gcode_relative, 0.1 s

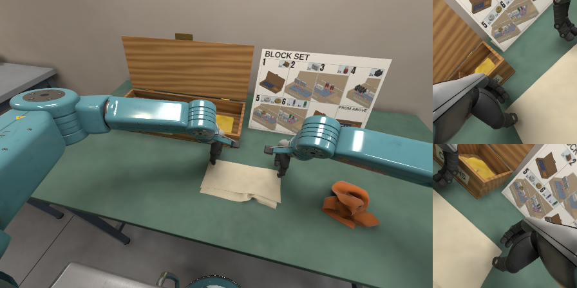R 489 -116 39, -18 0 -98, 98 0 -18, 34, tips 15 22 124, 21 71 126, 4 72 125. L 496 94 36, -19 1 -98, -98 4 19, 35, tips 16 -22 124, 21 -72 125, 4 -72 125. Base. Head 12 48. Camera 149 16 492, 66 14 -74, 21 -98 0

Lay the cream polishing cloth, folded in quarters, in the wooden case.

T1 G91 G1 X-5.1 Y-6.0 Z7.1 A-0.1 B-0.9 C0.0 S34.2
T2 G91 G1 X-2.7 Y-0.7 Z5.9 A-0.1 B-0.9 C-1.6 S34.6
